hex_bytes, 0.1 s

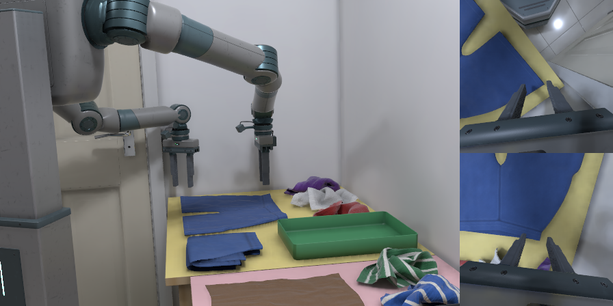R 105 429 1865, -1 100 0, -10 0 100, 52. L -195 438 1907, -1 100 0, -91 -1 41, 52. Base. Camera 1267, -1 17 99, 100 5 0

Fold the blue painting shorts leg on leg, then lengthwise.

7FA8058728008008009847EE807873800800800986800800800
